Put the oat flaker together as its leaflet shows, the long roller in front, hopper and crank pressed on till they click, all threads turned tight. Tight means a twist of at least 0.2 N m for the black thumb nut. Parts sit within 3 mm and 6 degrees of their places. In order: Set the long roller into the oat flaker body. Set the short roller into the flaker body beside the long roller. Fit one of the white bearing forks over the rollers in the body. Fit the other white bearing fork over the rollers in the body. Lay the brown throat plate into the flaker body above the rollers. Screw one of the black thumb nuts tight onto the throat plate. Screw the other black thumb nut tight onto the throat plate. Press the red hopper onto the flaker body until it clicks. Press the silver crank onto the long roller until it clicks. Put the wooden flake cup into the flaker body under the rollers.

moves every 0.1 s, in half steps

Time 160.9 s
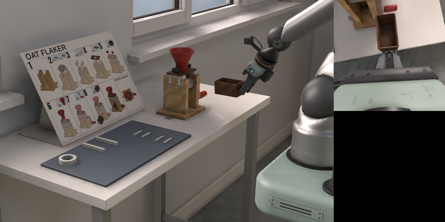C519 R561634695461585535562496579019e644533631

R430554468499488510500
R432554477500490506500e425496552
R440546485499492504500e472534563
R453538502499496502500
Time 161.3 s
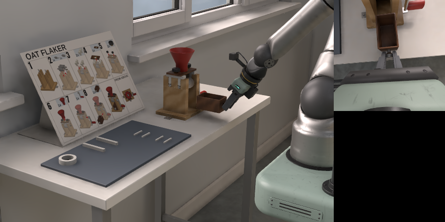C519 R547646689454583531555500583019e633534643

R470524509
R486510506
hold
hold
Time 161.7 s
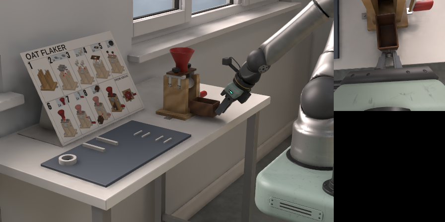C519 R542649691454583531555500584019e633540649

hold
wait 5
R497500501
R497500503502502501500
R494500505
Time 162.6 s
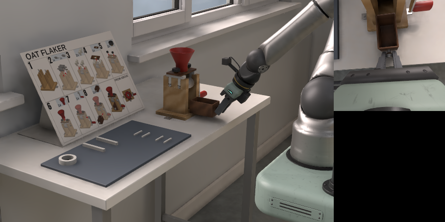C519 R542649691454583531555500584019e633540649

R494500505
R492500504
R492498506
R492498506
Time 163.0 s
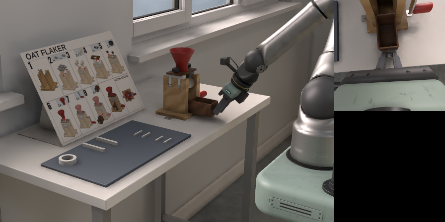C519 R541649692454583532556499583019e632541650

R492500506
R492500506
R492500504
hold
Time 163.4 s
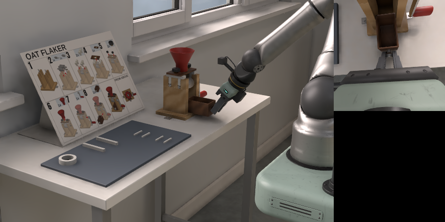C519 R539649693454583532555499583019e630541651

hold
R497498503
R484500510
R471502518
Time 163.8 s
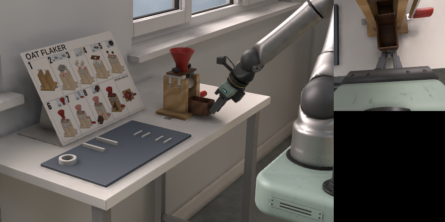C519 R537649694454583532555499583019e629542652

R466502523e473510521
R463500524e472512523
R463500524e473512521
R466500523e473512519
